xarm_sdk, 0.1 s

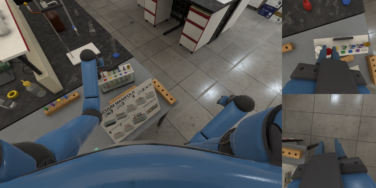R 357 -529 225, 37 -30 -88, -63 -77 0, 36. L 673 249 248, 44 4 -90, 11 -99 1, 19. Base. Camera 95 -4 885, 48 -3 -88, -6 -100 0
right.set_servo_cartesian([356.7, -528.8, 224.9, -179.8, -28.7, -39.3])
right.set_gripper_position(327)
left.set_servo_cartesian([672.6, 248.7, 248.3, 179.2, -26.1, 6.8])
left.set_gripper_position(173)
base.move(0.0, 0.0, 0.0)

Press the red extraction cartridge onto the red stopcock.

right.set_servo_cartesian([357.3, -528.7, 224.9, -179.8, -28.7, -39.3])
left.set_servo_cartesian([673.0, 248.7, 247.0, 179.1, -26.0, 6.8])
left.set_gripper_position(309)
base.move(-0.1, 0.2, 0.0)
